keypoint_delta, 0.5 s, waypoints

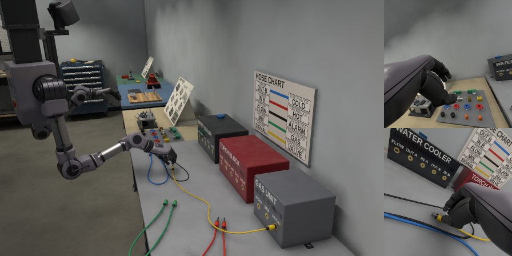R -135 678 1474, 30 94 17, 94 -32 12, 9, tips 15 35 125, 22 59 125, 5 59 126, -11 40 66, -27 37 59. L -490 466 1942, 68 74 4, -60 58 -56, 41, tips 15 -19 124, 23 -75 125, 5 -74 125, -13 -75 122, -34 -75 109. Base. Camera 726, -1 32 95, 100 3 0

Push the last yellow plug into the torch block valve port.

R485530501522495505528485504t500500500i500500500m500500500r500500500l500500500 L500500500497503497503498502t501500500i500501500m500500500r500500500l500500500 B500500500
